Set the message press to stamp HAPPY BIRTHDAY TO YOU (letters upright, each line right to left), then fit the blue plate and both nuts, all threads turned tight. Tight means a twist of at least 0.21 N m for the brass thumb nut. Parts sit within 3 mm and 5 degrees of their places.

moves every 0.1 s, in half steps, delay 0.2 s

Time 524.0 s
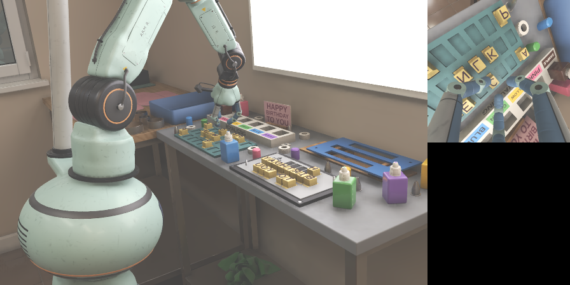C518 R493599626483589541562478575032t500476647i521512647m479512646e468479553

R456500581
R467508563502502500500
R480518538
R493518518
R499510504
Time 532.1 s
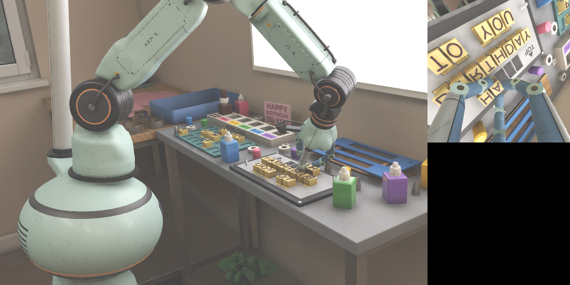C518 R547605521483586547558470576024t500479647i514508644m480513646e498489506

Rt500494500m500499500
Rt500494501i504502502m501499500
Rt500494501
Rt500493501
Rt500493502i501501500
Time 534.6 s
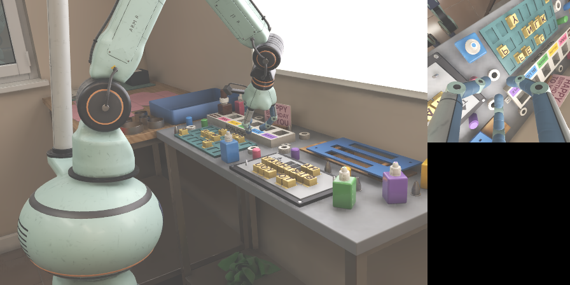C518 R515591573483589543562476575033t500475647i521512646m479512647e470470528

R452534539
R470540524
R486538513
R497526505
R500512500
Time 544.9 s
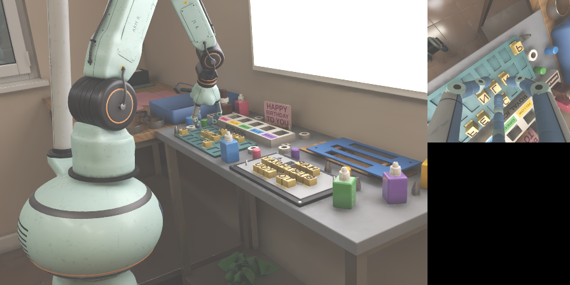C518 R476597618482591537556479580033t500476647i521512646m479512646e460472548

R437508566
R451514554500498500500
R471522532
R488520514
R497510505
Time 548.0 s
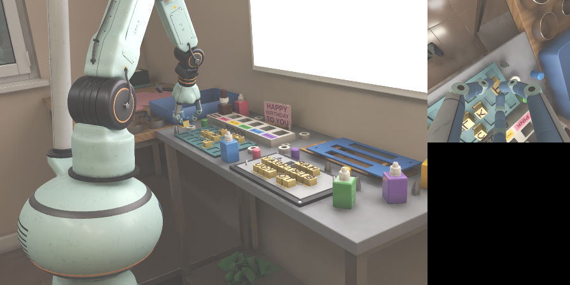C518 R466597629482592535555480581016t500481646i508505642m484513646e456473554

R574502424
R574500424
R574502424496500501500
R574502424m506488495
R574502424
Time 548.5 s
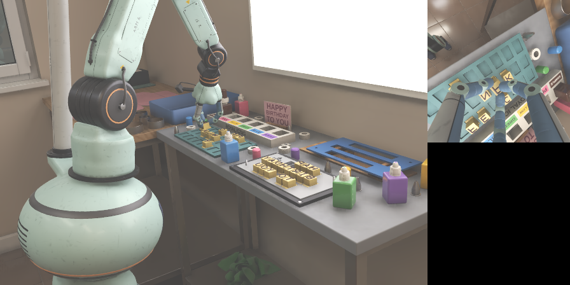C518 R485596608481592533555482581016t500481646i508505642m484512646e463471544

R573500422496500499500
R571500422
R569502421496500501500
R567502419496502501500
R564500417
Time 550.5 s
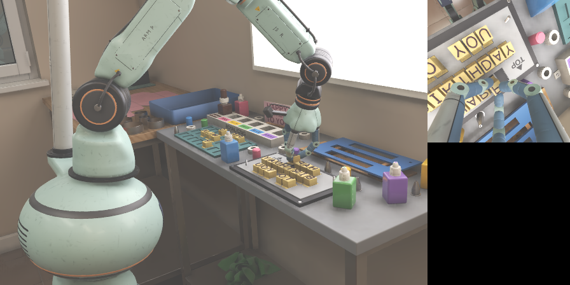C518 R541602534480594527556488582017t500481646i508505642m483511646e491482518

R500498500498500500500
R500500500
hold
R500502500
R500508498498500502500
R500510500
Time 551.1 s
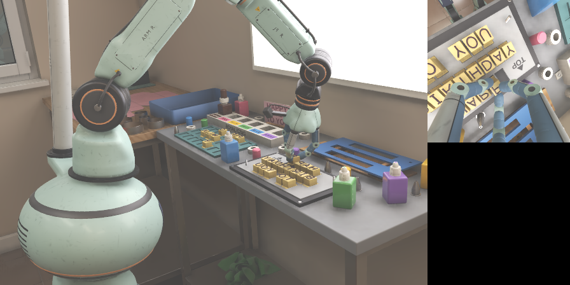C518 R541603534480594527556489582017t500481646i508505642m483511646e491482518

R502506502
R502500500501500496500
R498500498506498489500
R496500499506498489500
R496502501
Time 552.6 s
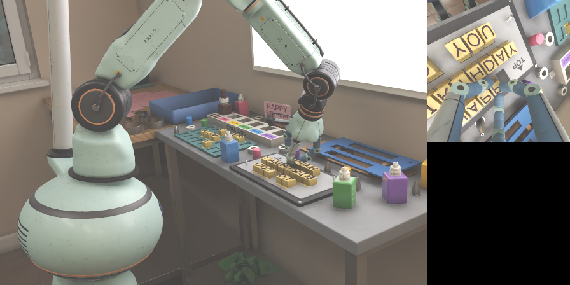C518 R541605533479589540555478580017t500481646i508505642m482511646e494486514

Rt500499500m501500500
Rt500498500i502501500m498501500
Rt500496500i504502501m497502500
Rt500494500i508505502m495502500
Ri510506503m495502500
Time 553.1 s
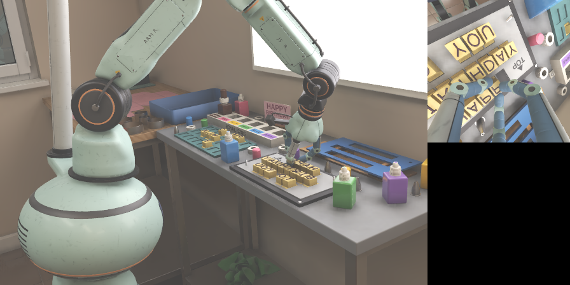C518 R541605533479589540555478580020t500478647i509505642m481512647e494486514

Ri509505503m498500500
Ri507504503
hold
Rt500497501i503502501
R500500500
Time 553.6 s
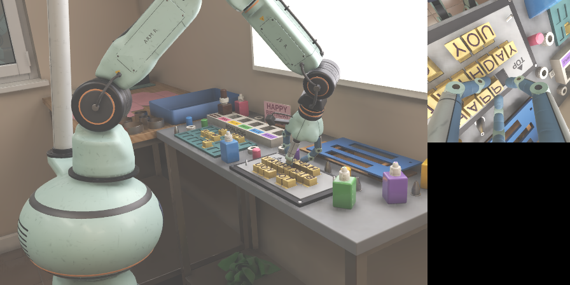C518 R541605533479589539555478580034t500475646i521512646m477513647e494486514

R500500502
R500500502
R502498500
R500488500t500497500
R498474502t500498500
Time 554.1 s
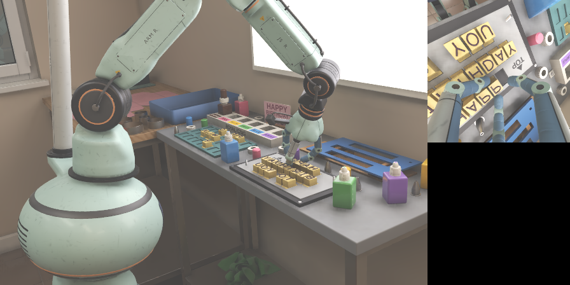C518 R541605533479589539555478580037t500473647i523513646m477513647e494486514

R489466516t500503499i498498499m503498499
R471468542t500508498i493496498m508496497
R454476563500500498500t500502500i499499500m502499500
R443484577t500503499i495497499m505497499
R440488582498500500500t500499501i502501501m497502501
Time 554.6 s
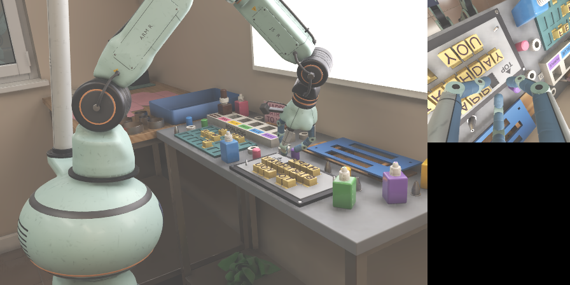C518 R535597541480590539555478580028t500477646i519511645m482511645e487479518

R440490584498500500500
R440490584i503502501
R440490584500500500500
R440492584
R440492582500500498500
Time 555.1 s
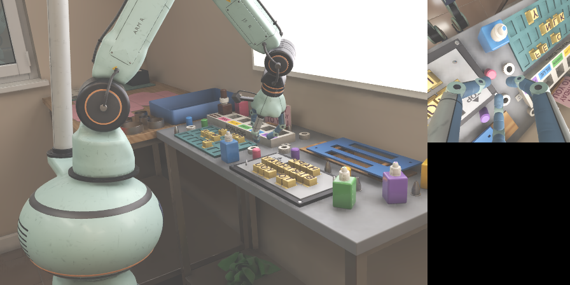C518 R519595564480590538555479581032t500476647i521512646m479512646e476472527

R435494581
R430496576500500500500
R424504564498500500500
R417514556
R414520544500500500500
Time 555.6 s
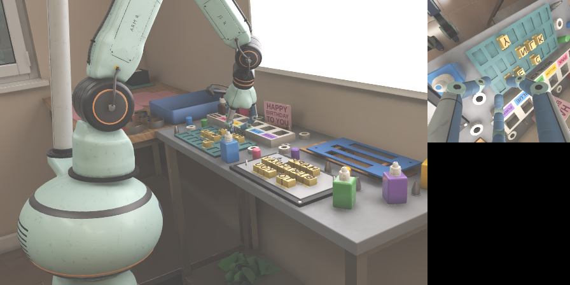C518 R501594585481591536555479581033t500476647i521512646m479512646e466469533

R417522535
R435526524500500500500
R464530513
R485524505
hold
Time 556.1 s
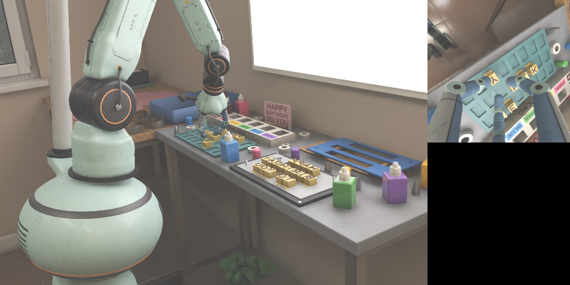C518 R483601594482592535555480581033t500476647i521512646m479512646e462469539

hold
hold
R500508500
R500516500
R500518500
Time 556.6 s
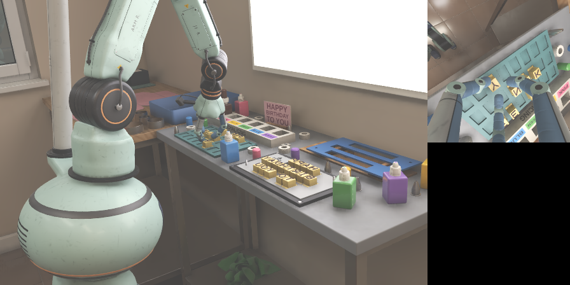C518 R482603594482592536555480581033t500476647i521512646m479512646e463470540

R500516500
R500510500
hold
hold
Rt500505500i496498500m503498500
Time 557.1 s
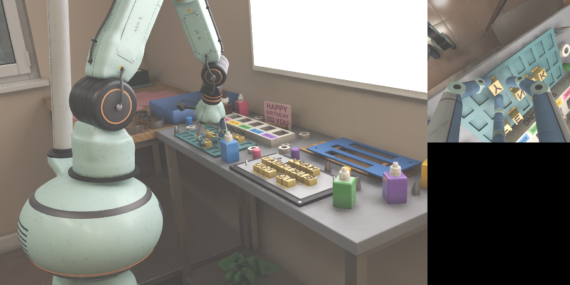C518 R482606594481592536555480581033t500476647i521512646m479512646e465472542

hold
Rt500505500m503498500
Rt500500499i496498500m499500500
Rt500503498i497498498m504497498
Rt500507497i494496497m508495496
R500498500t500509497i492495496m511493495
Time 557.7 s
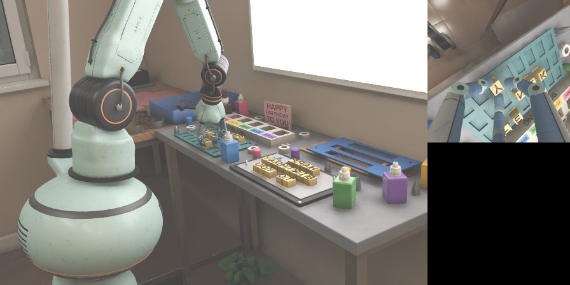C518 R482606594482592536555480581026t500479647i516510646m480512647e465472542

R500482500
R502466498m509491496
R514454489m507490496
R532450476
R556462459498500500500
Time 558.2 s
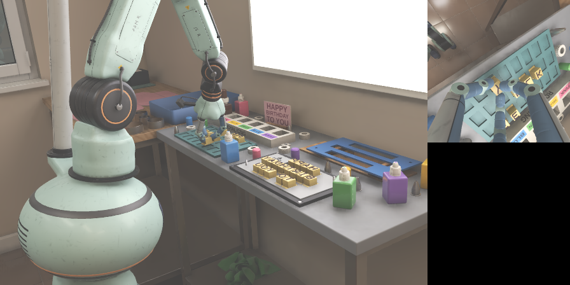C518 R482601594482592536555480581016t500481646i508505642m484513646e462468538

R574478446496500501500
R583484440494500501500
R582486438
R580490437496500501500
R579494433494500501500t500508497m506489496
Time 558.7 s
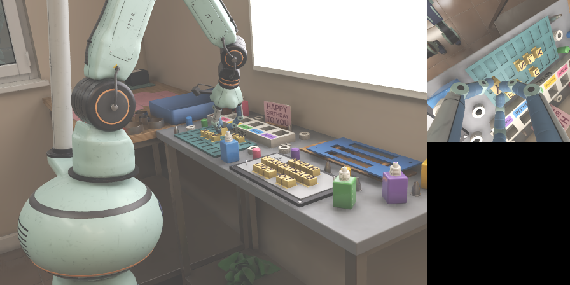C518 R500593581481592534555482581016t500481646i508504642m484512646e465468531

R577500429
R572506428496502499500
R568510425496502499500
R565514423494500499500
R565518421
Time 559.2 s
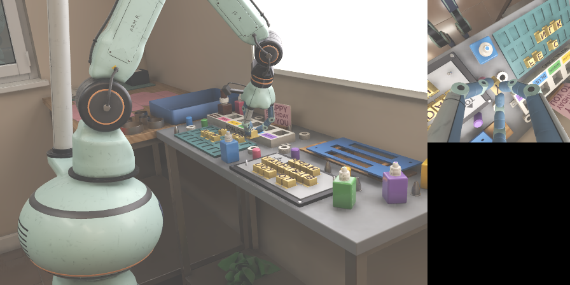C518 R520592561481593531556485582016t500481646i508504642m483512646e475472526

R562518426496500499500
R552522438496500499500
R538526452496500501500
R522530474m506489495
R508532490
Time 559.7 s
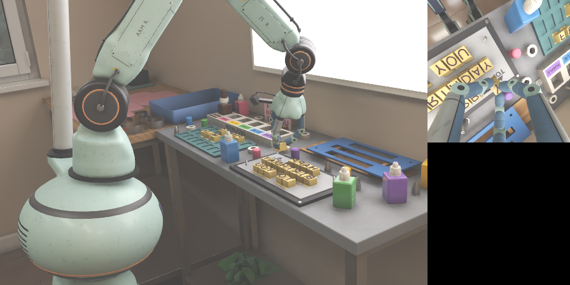C518 R536597542480594528556488582016t500481646i508504642m483512646e486479520

R502520500
hold
hold
hold
hold
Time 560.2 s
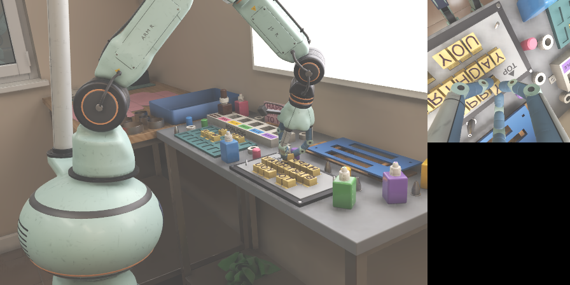C518 R538602539480594527556488582016t500481646i508504642m483511646e489481520

R498506498498502498500
R497510496
R502508498498500500500
R502504502500500500500
R500502502503500493500
R496500499506498489500
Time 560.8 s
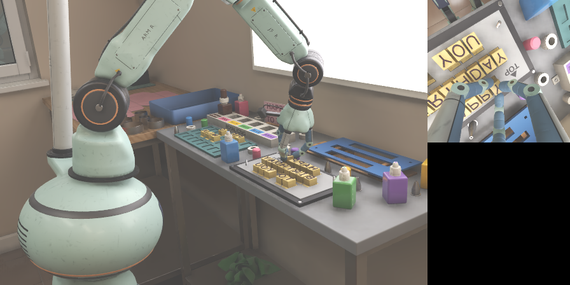C518 R538604539481595526556489582016t500481646i508504642m483511646e489482521

R496500499504500491500m506489496
R496502501504500497500
R500502500509500503500
R503502495514500508500
R503504493516500509500
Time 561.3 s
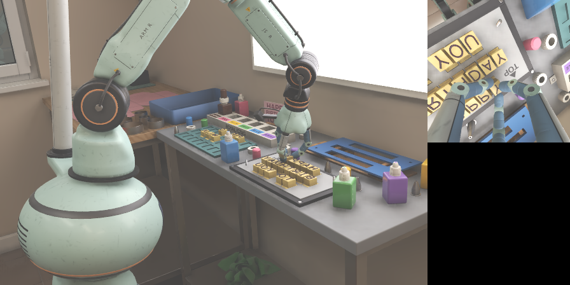C518 R537604539485594531555482581017t500481646i508504642m482511646e488480519

R503506493514500508500
R501504496509500504500
hold
R500500500
hold
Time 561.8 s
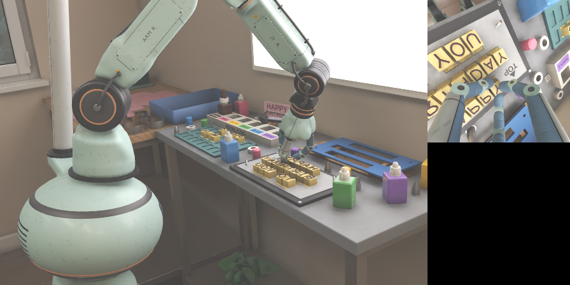C518 R538605538480590540556477579017t500481646i508504642m482511646e492484516

hold
Rt500504498m504495498
Rt500499500m501500500
Rt500498500i502501500m498501500
Rt500496500i504502500m496501500
Rt500494500i509505502m494502500
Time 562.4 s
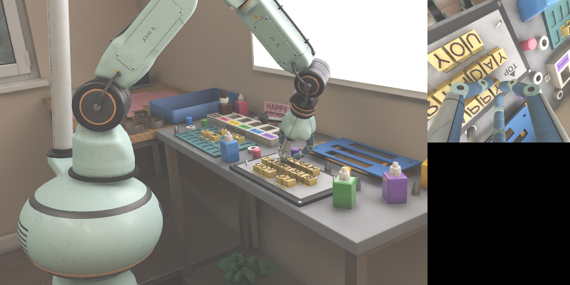C518 R538605538480590540556477579019t500479647i508505642m481512647e492484516

Ri510506503m494502500
Ri510506503m499501500
Ri507504502
Rt500497501i504503502
hold
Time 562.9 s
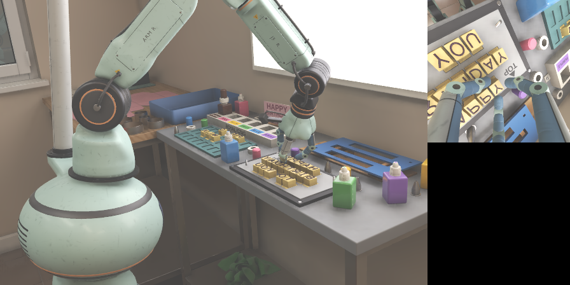C518 R538605538480590540556477579034t500475646i520512645m476514646e492484516

R500500500t500496501i501501501
hold
R500500500t500496501i501500500
R500498502t500496501
R502490500t500496501
R506476497
R509470494496504499500t500499500
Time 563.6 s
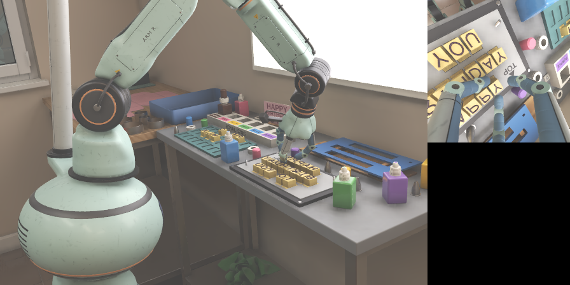C518 R538604538480590540556477580038t500472647i523513646m477514646e492483516

R513478492489514498500t500502499
R513488492485522497500
R513492492481526497500t500502500
R515494491479528498500
R518498489479528496500
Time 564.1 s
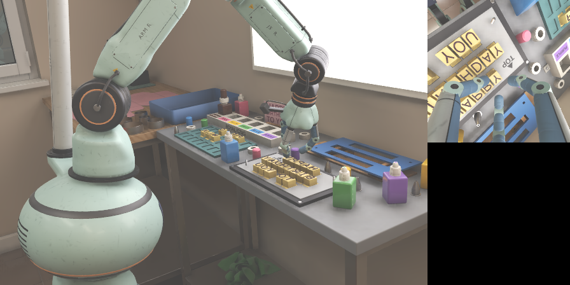C518 R541599536487594533567484573037t500473646i523513646m477514646e487479517

R520498486479528496500
R520498486481528495500
R518498489481528495500
R518498489479528498500
R520498488479526498500
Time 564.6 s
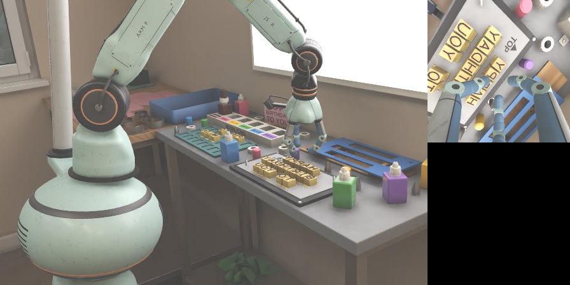C518 R547598532497599516584493554037t500473647i523513646m477514646e485477520

R518498489481526495500
R514498489485522497500
R511498494489514498500
R508500497492508499500
hold
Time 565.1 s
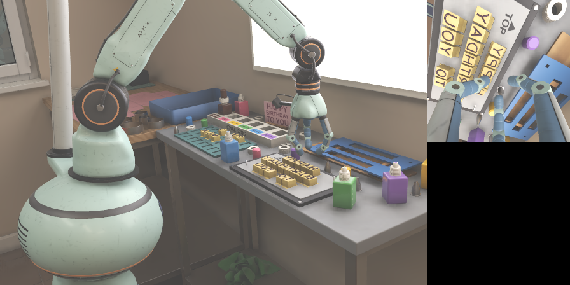C518 R551598529501600502593498536037t500473647i523513646m477514646e485478522

hold
hold
Rt500488500i510506500m490506500
Rt500476500i520512500m479512500
Rt500467500i529517500m471516500
Rt500464500i533519500m467518500
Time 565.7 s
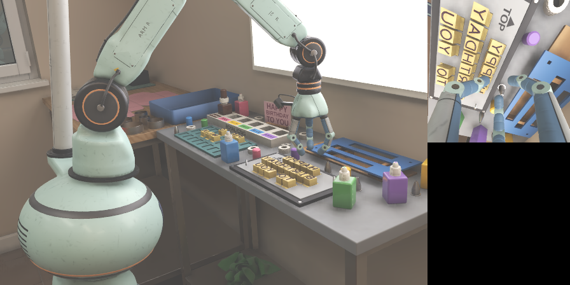C518 R551598529501600500594499535049t500467647i528516647m472516647e485478522

Rt500469500i530517500m470517500
Rt500482500i519511499
Rt500490499m491505499
Rt500495499
Rt500498499
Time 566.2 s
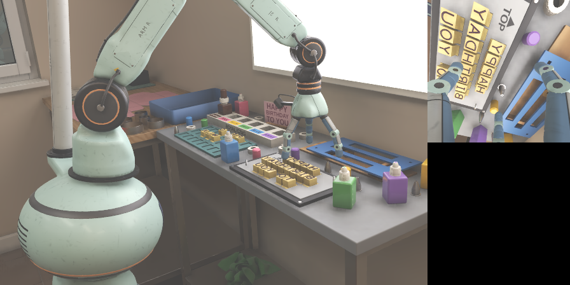C518 R551598529501600500594499535142t500421648i570540647m430540647e485478522

hold
R500500500500504500500t500501500
R502500500500510500500
R504500501500518500500
R508500501500528500500
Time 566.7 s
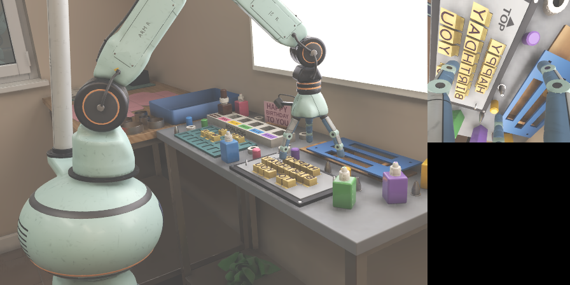C518 R551598529501600500594499533142t500418647i570541647m429541647e485478522

R508500501500534500500
R508502501500536500500
R511502502502536500500
R513500502502536500500
R511500502500538500500
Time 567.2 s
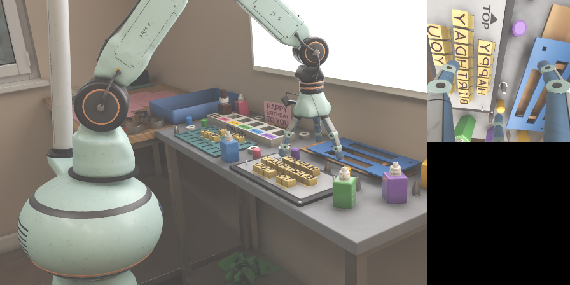C518 R554598529501600500600499505142t500418647i570541647m429541647e487480523

R511500502500538500500
R511500502500536500500
R510500500500536500500
R510500500500538500500
R511500502500536500500
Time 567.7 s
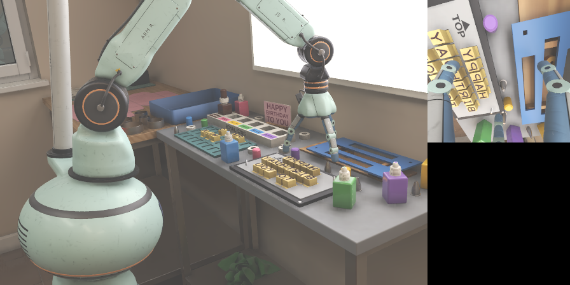C518 R557598529501600500595499470142t500418647i570541647m429541647e488481523

R511500502500536500500
R509500503500536500500
R510500500502538498500
R511500502502538498500
R511500502500536500500
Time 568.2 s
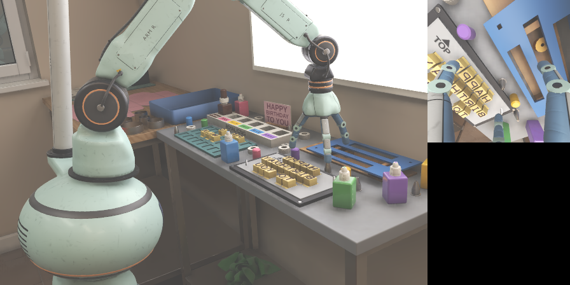C518 R559598530501600500579499439142t500418647i570541647m429541647e490482523

R511500502500536500500
R510500500500538500500
R510500500500538500500
R509500503500536500500
R511500502500536500500
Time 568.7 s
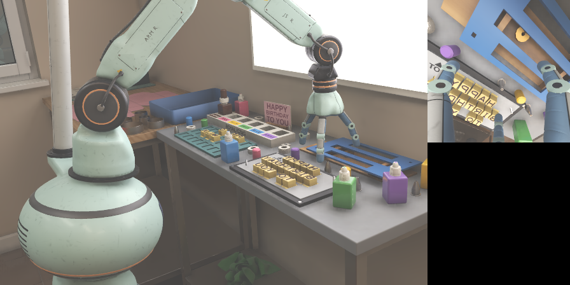C518 R562598530501600500553499415142t500418647i570541647m429541647e492484523

R511500502502536500500
R510500500502538500500
R510500500500538500500
R511500502500536500500
R511500502500536500500
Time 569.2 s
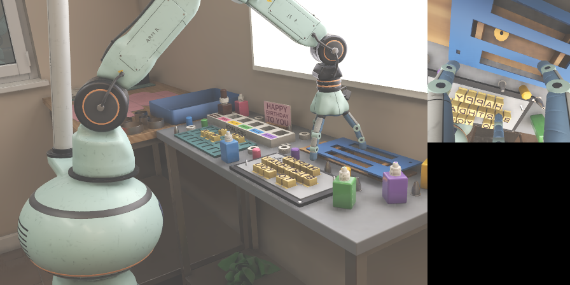C518 R565598530501600500520500402142t500418647i570541647m429541647e493486523

R510500500500536500500
R511500502500536500500
R509500503500538500500
R509502503500538500500
R511500502500536500500
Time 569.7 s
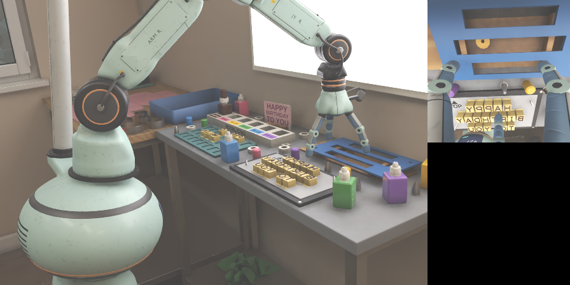C518 R568598531501600500485500401142t500418647i570541647m429541647e495487523

R510500500500536500500
R510500500500536500500
R511500502500536500500
R509500503500538500500
R508502501502538500500
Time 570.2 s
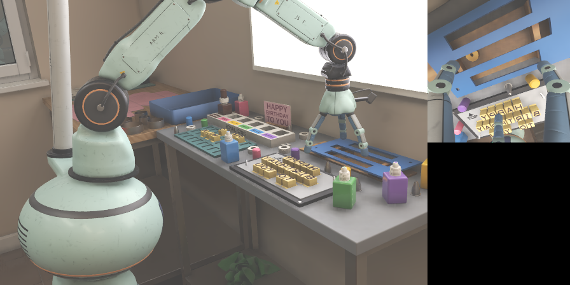C518 R571598531501600500452500412142t500418647i570541647m429541647e497489523

R508502501502536498500
R506500501500536500500
R504500501500536500500
R506502501500536500500
R506504501500536500500
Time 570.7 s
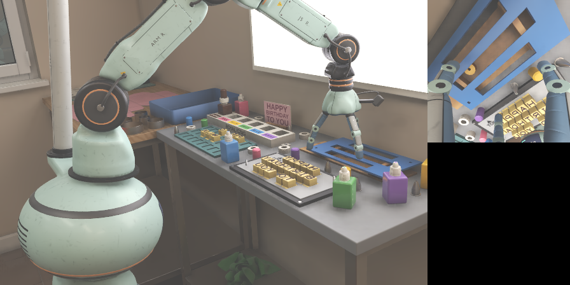C518 R573598532501600500424501435142t500418647i570541647m429541647e498491523

R508510501500528500500
R511524502
R511526502500502500500
hold
hold
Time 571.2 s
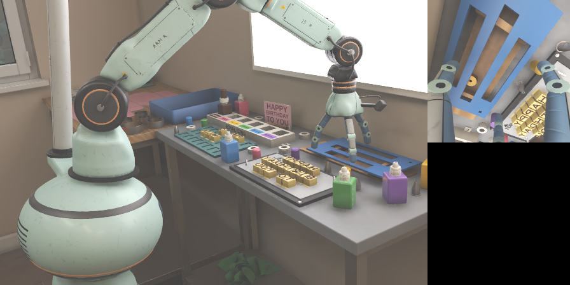C518 R575602532501600500411501454142t500418647i570541647m429541647e500494524

hold
hold
hold
R500510500
R498518500
